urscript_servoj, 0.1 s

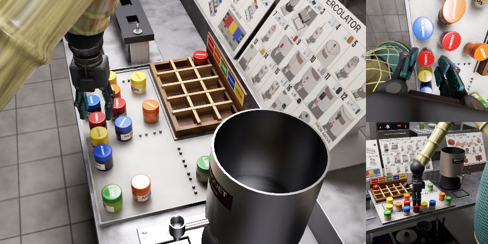R joints 129 1 44 115 -59 -40 32, 571 110 91, 1 0 -100, 78 -63 1, 50. Torso joints 599. Camera 232 -666 842, 45 56 -69, 80 -60 2
servoj([2.2516, 0.0258, 0.7748, 2.0066, -1.0374, -0.7059, 0.5544])
rq_move(140)
set_torso([0.599])

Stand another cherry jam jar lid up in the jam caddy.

servoj([2.2472, 0.0241, 0.7736, 2.0074, -1.0397, -0.7036, 0.5501])
